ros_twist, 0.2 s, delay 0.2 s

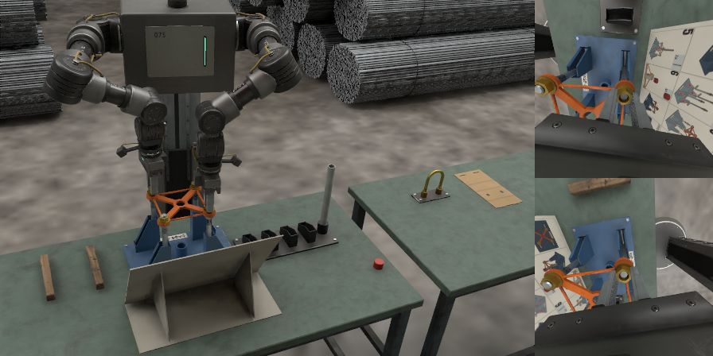R 384 -119 245, 0 -1 -100, -97 -24 0, 23. L 496 41 244, -1 0 -100, 100 3 -1, 23. Base. Camera 1871 -168 1230, -81 23 -54, 23 97 7

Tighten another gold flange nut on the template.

right_twist: {linear: {x: -0.001, y: -0.001, z: -0.002}, angular: {x: 0.00, y: -0.02, z: -2.24}}
right_gripper: {position: 0.000}
left_twist: {linear: {x: 0.000, y: 0.000, z: 0.000}, angular: {x: 0.00, y: -0.01, z: -2.23}}
left_gripper: {position: 0.000}
cmd_vel: {linear: {x: 0.000, y: 0.000}, angular: {z: 0.00}}
